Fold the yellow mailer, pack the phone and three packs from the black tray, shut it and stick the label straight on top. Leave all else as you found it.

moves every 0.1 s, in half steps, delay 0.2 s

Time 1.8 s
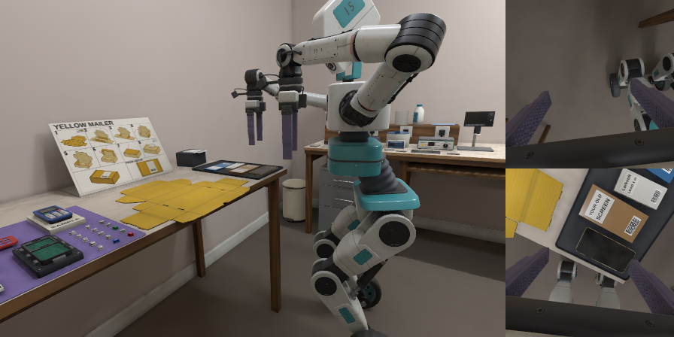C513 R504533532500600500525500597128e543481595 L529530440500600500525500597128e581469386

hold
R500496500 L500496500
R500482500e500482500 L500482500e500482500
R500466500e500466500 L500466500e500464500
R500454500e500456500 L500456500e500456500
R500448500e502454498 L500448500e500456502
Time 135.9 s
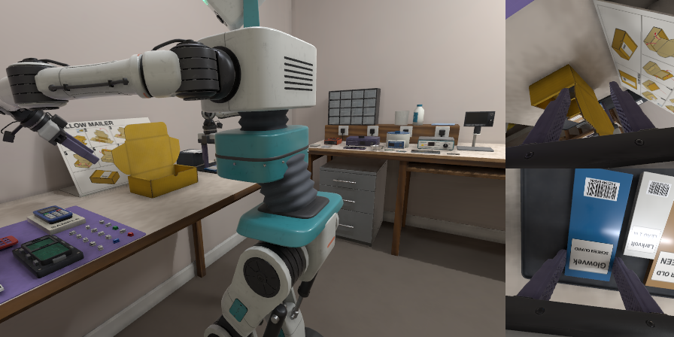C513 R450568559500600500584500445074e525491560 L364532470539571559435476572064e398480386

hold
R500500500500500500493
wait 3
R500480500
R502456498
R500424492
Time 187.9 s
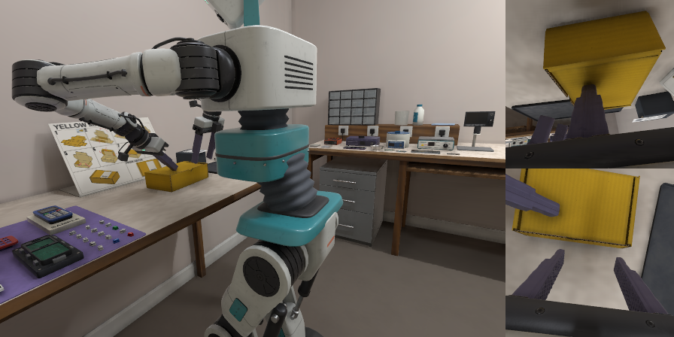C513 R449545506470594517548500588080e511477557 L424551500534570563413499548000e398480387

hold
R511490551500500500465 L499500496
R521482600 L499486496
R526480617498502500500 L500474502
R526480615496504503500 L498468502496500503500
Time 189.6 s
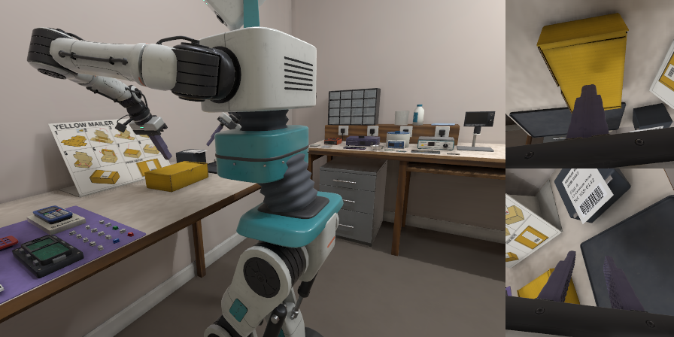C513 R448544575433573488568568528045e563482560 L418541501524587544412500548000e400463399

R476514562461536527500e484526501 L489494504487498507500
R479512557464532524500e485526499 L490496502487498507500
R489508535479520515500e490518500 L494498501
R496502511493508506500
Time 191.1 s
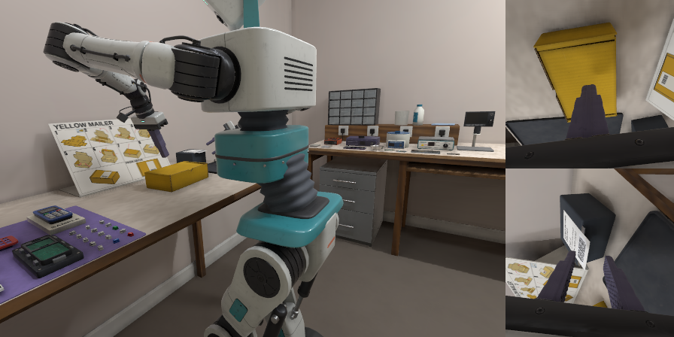C513 R442548592414550490550584479045e560490560 L415539502518593533412500547000e403459407

R450504494500502500500
R454502497
R471500498
hold
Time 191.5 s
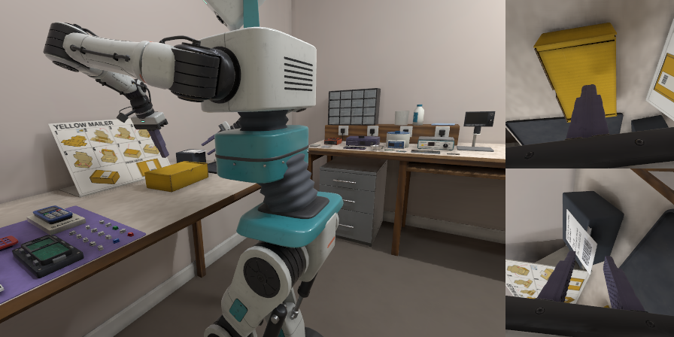C513 R434548592414550491550584479045e554491561 L415539502518593533412500547000e403459407

R500500500
R502500500500500500460
R500500500500500500460
R500500500500500500460
hold
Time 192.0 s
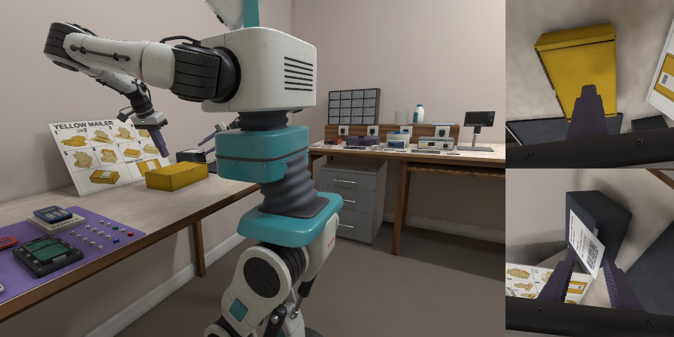C513 R431548591414550491550584479045e551492561 L415539502518593533412500547000e403459407

R498496500500500502475
hold
hold
hold
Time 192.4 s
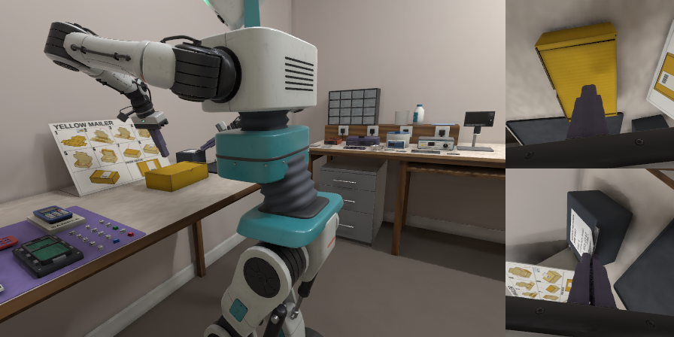C513 R431547591413549491550584479002e552492561 L415539502518593533412500547000e403459407

hold
hold
R502496500
R505476497
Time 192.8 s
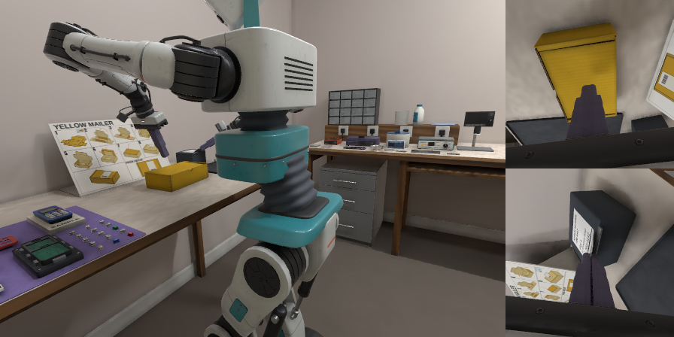C513 R431547591413548491549585479000e551492561 L415539502518593533412500547000e403459407

R530446486 L500498500
R555430468500500498500
R545436442497502496500
R521454414496502493500
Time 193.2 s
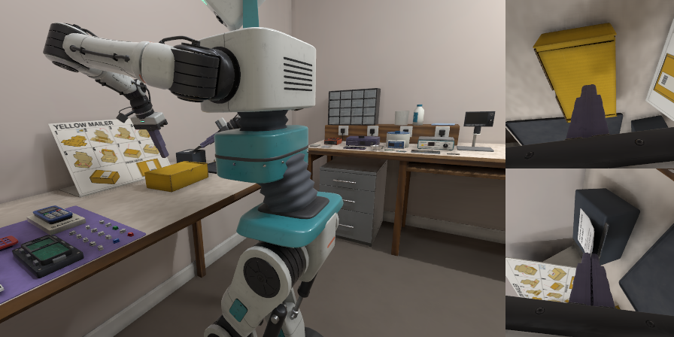C513 R433541590413549491550584479000e556488561 L414539502518593533412500547000e403459407

R495476399496502489500
R479492392494502489500
R473500389492502489500
R473502389494504489500e468488511
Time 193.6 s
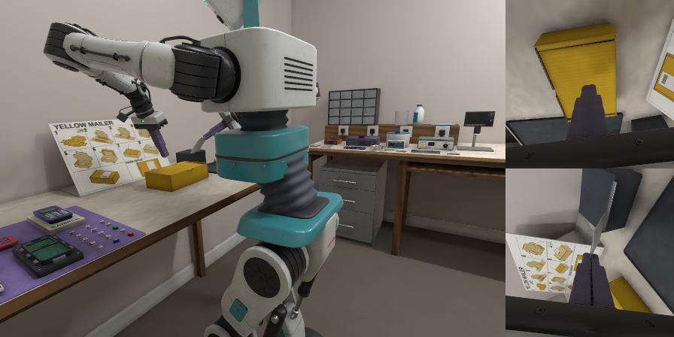C513 R439531573416554492554581477000e567481559 L415539502518593533412500547000e403459407

R473502389494504489500e458486513
R473500389494504489500e447494511
R473502391493504487500
R471500392494504489500
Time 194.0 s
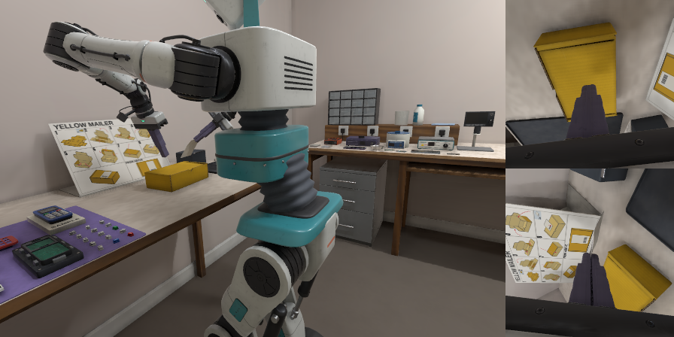C513 R433531548420560491560575472000e560478561 L415539502518593533412500547000e403458407

R471500392494504489500
R475500399494504489500
R485500438
hold
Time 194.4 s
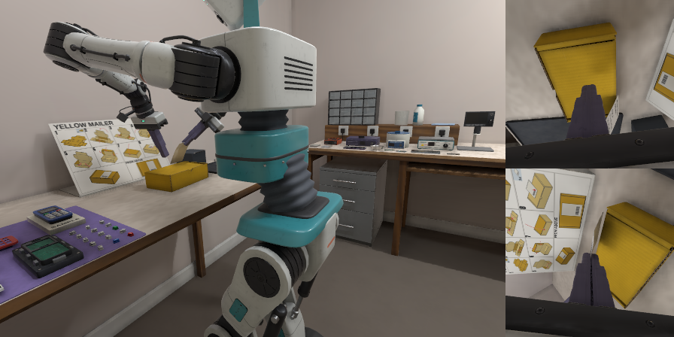C513 R427531523426566491565568467000e543479563 L415539502518593533412500547000e403459407

R502500500
hold
hold
hold
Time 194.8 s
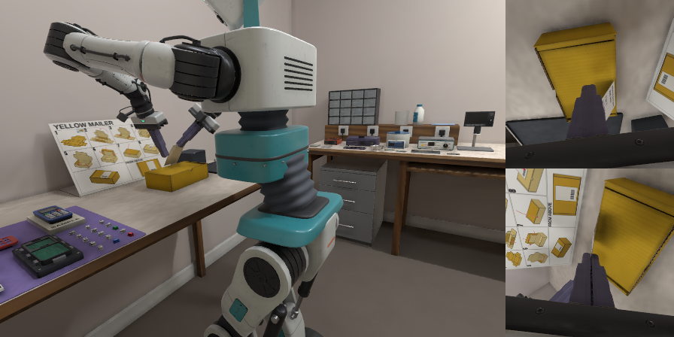C513 R425531515427568491566566465000e536480563 L415539502518593533412500547000e403459407

R515530493e508508500 L503504504
R529558484e514524499 L506508507
R529556484500502500500e512526500 L508510509
R522542489 L508510509
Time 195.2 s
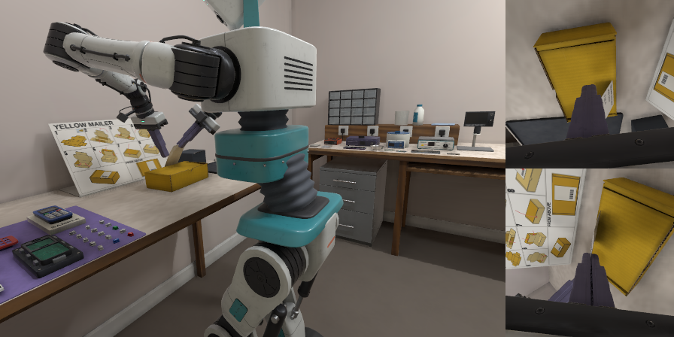C513 R426533515428568491567566465000e537480563 L415539503518593533412500547000e403459407

R515532493 L506510509
R509528496 L506510509
R505526497 L508510509
R504524497 L508508509
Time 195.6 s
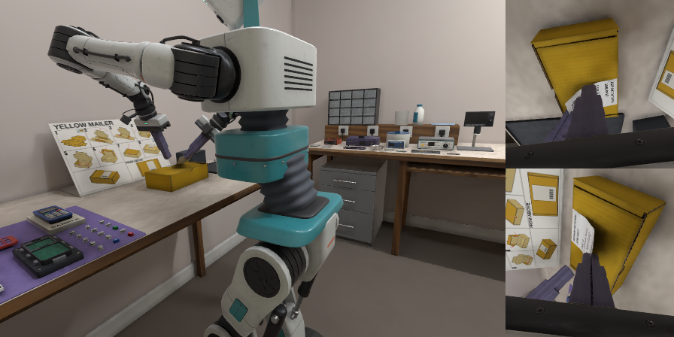C513 R431543512427568491566566464000e539485563 L416541505518593533412500547000e404460410

R502514500
R500504500 L500502502
hold
hold
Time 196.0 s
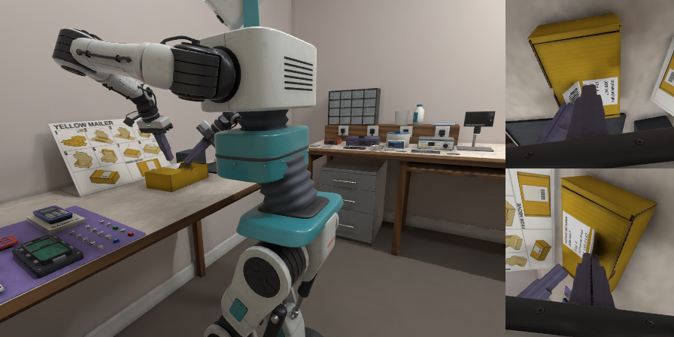C513 R432548511427568491566566465000e539488563 L418543506518593533412500547000e404461412

R498502502 L519514531
R496502503 L537530558
R495502503 L537538558
R493502506 L523538542
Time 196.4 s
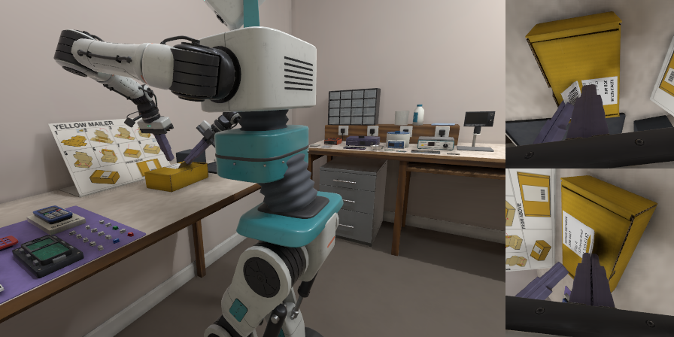C513 R432548511427568491566566465000e539488563 L419544509518593533412500547000e405462414

L510532520
L501520506
L498514500
hold
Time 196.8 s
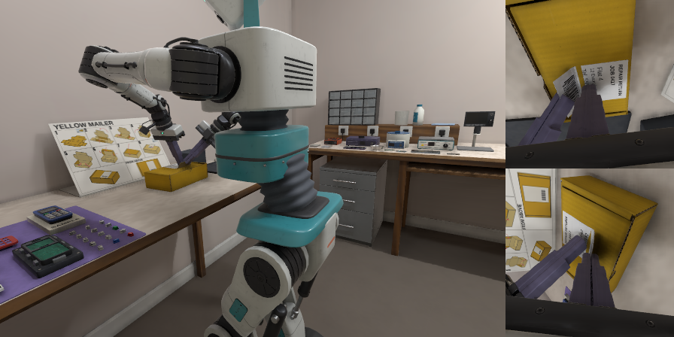C513 R431548512427568491566566465000e539488563 L425552518518593533412500547000e409467424

hold
hold
R498502500500500498512
hold
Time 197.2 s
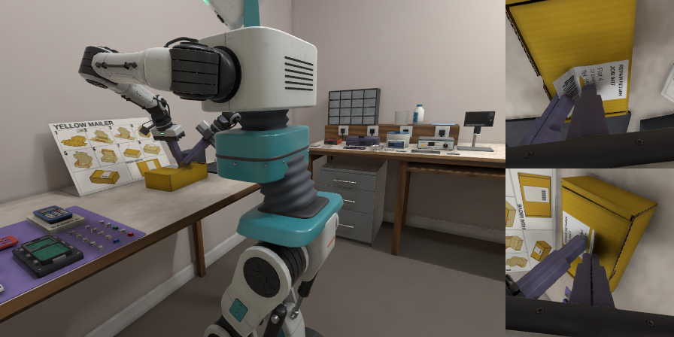C513 R431548512427568491566566465000e539488563 L425552518518593533412500547000e409467424

hold
R498502500500500500500
hold
hold
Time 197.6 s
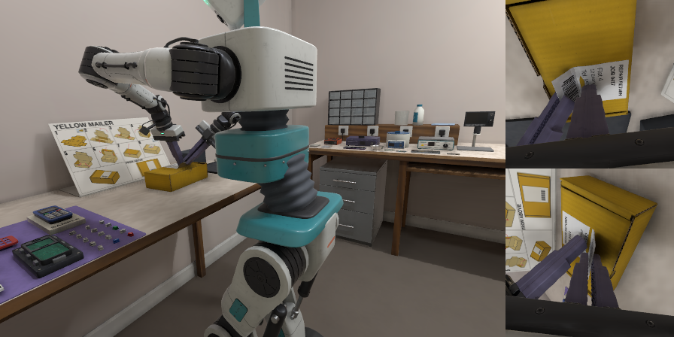C513 R431548512428568491567566465012e539488563 L425552518518593533412500547000e409467424

R500500500
R511490502
R521480504
R524478505
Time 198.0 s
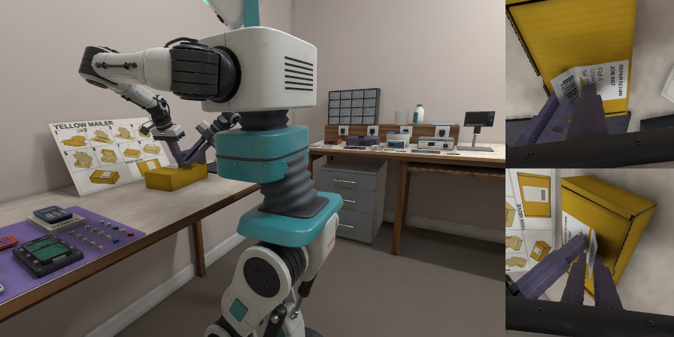C513 R431548512428568491567566465012e539488563 L425552518518593533412500547000e409467424

R522478506
R513488503
R504498501
hold
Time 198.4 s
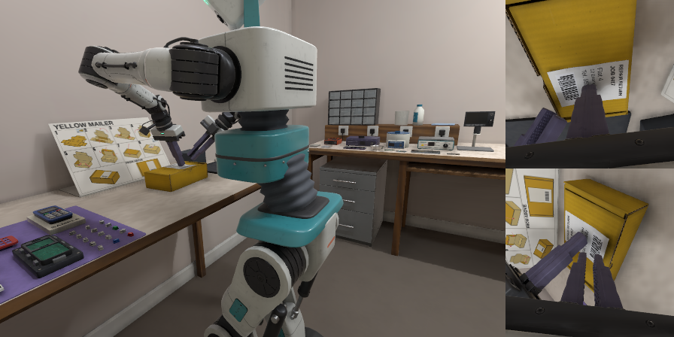C513 R437543513427568491566566465012e545485563 L425552518518593533412500547000e409467424

hold
hold
hold
R499502504
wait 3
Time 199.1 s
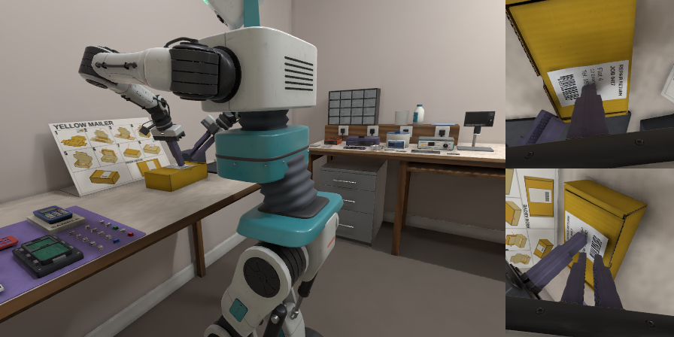C513 R437543513428568491566566465012e546485563 L425552518518593533412500547000e409467424

R512492538500502488538 L498496500
R526480574497506478500 L493482504
R532474583497508476500 L482480512
R533474581499506476500 L472488514
R531474581499506474500 L467498517
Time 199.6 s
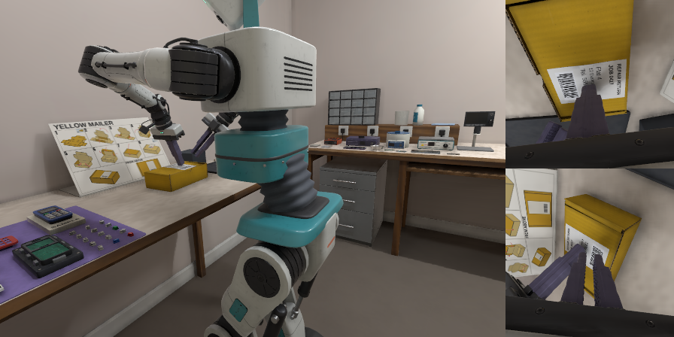C513 R440541521433574492571560463012e550481563 L424550519518593533412500547000e409466424

R531476581499508474500e505476497 L469504517
R533476579499506474500e504476499 L482510510
R532478573499506476500 L493516504
R520486545499504486500 L498518502
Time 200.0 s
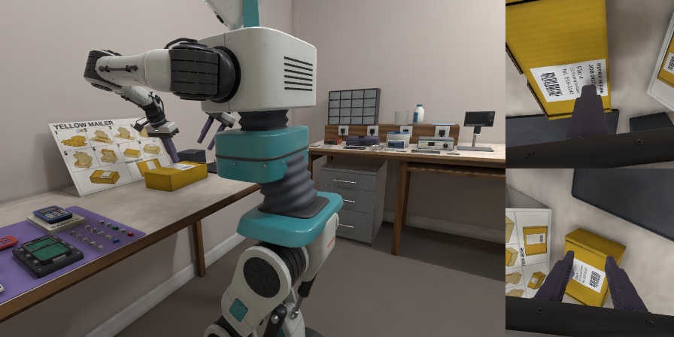C513 R447535539448585494579545458050e555475562 L418549522518593533412500548000e410469427

L498518500
L500514500
hold
hold
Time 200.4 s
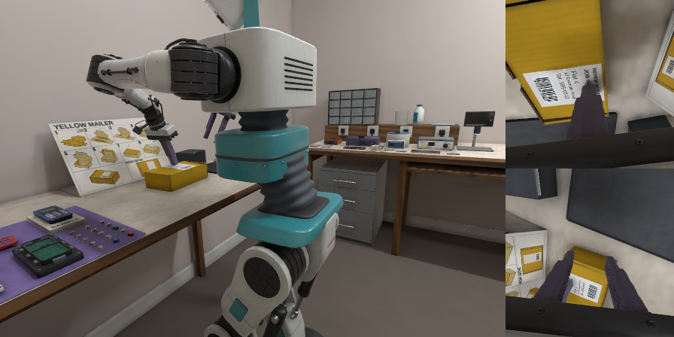C513 R451531549458590494582536455050e555473562 L417552523518592534412500547000e411471428

hold
hold
L518498490
L539482480e492466483
L557480470e492458479
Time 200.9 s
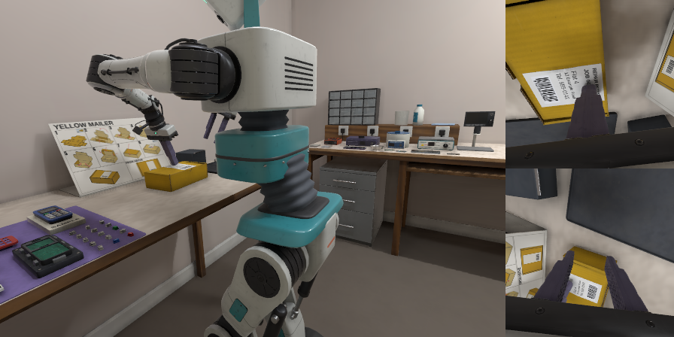C513 R451531549458590495582536456050e554473562 L417552523518592534412500547000e410471428

L564494462e494462479
L555512468
L538520478
L522520489
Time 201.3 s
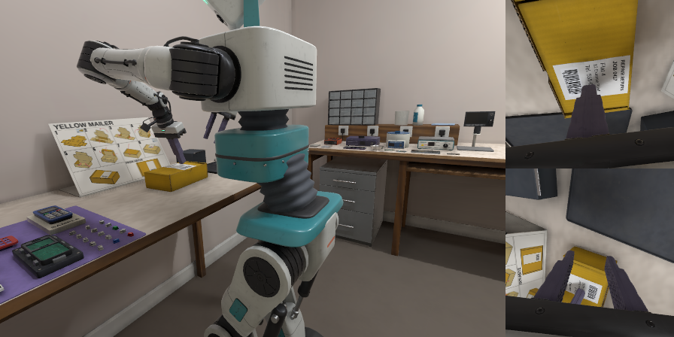C513 R451532549458591495582536456050e554473562 L428549516517593533412499547000e409463423

L507518496
L502512500
hold
hold
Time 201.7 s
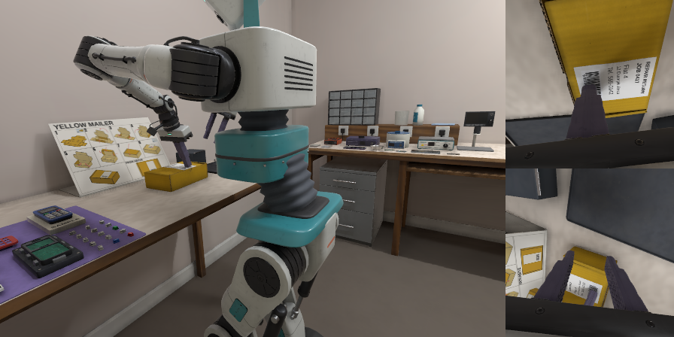C513 R451531549458590495582536456050e554473562 L433552513517592534412499547000e409462422

L502514500498502500500
hold
hold
L497476496498500498540
L489442488498500498540
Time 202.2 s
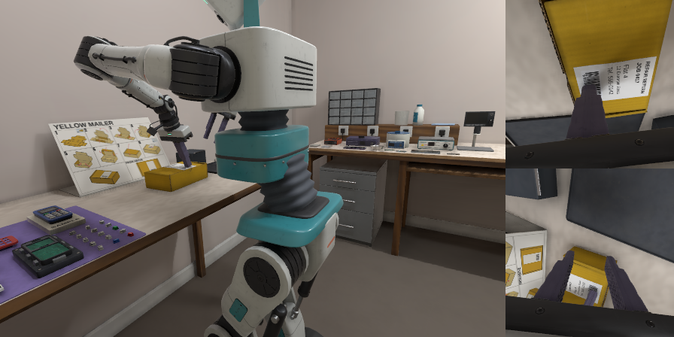C513 R451532549458590495582536456050e554473562 L433552513517593534412499548000e409462422

L470430474500500500540
L454442456500500500540
L445452450500500500525
L445454450
